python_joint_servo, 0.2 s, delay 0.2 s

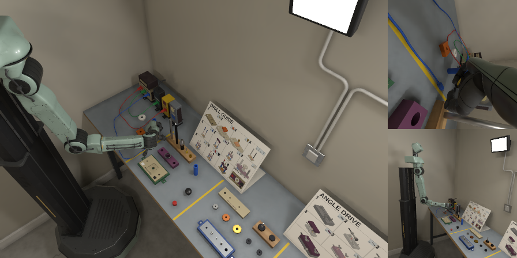R joints -13 4 81 56 -77 -140, 490 279 41, 48 45 -75, -64 77 5, 12, tips 22 34 129, 23 79 130, 8 52 90, -13 48 80. Torso joints 825. Base. Camera 741 -776 1379, -4 63 -77, 100 6 0
arm.servo_j([-0.225, 0.064, 1.421, 0.971, -1.336, -2.443])
arm.gripper.move(0.012)
arm.move_thumb(0.022, 0.034, 0.129)
arm.move_index(0.023, 0.079, 0.130)
arm.move_middle(0.008, 0.052, 0.090)
arm.move_ring(-0.013, 0.048, 0.080)
torso.move(0.825)
base.move(0.000, 0.000, 0.000)

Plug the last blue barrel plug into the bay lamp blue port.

arm.servo_j([-0.213, 0.041, 1.346, 1.024, -1.262, -2.567])
